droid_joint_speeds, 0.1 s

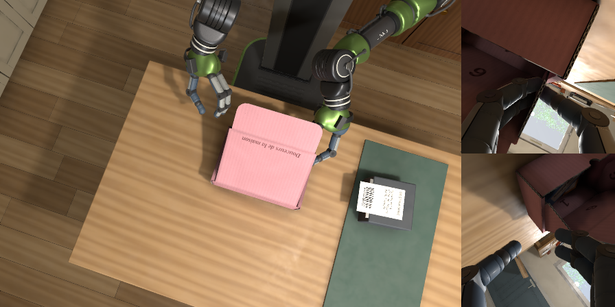R joints -9 -24 133 -20 -78 -56, 455 -164 144, 71 38 -59, -1 85 53, 40, tips 0 -29 145, 12 28 146, -12 28 146. L joints -33 -20 116 -53 -75 -17, 492 112 105, 89 -16 -42, 0 93 -37, 0, tips 0 9 143, 12 -2 144, -12 -10 145. Torso joints 731. Base. Camera 693 -31 933, -18 -6 -98, -31 95 0

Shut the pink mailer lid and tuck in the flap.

[0.05, 0.13, -0.02, 0.06, -0.20, -0.18, 0.67, 0.000, -0.027, 0.000, 0.000, 0.034, 0.000, 0.000, 0.035, 0.001, 0.00, 0.00, 0.00, 0.00, 0.00, 0.00, 1.00, 0.000, 0.000, 0.000, 0.000, 0.000, 0.000, 0.000, 0.000, 0.000, 0.000, 0.000, 0.000, 0.00]
